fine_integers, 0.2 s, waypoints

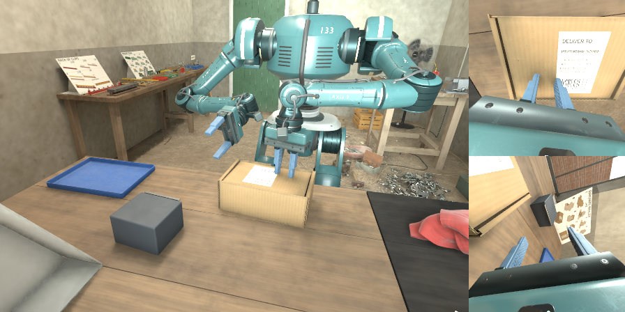R 441 -194 149, 91 -20 -37, 36 -9 93, 80. L 443 16 100, 1 0 -100, -23 -97 0, 30. Base. Camera 1124 121 442, -86 -32 -40, -35 94 1
44115,-19390,14856,16118,12807,8881,8028,44283,1643,9955,31171,-3655,215,2976,0,0,0

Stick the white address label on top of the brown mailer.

44180,-19415,14812,16129,12814,8875,8028,44643,2513,13252,31253,-3601,76,6953,1,2,0
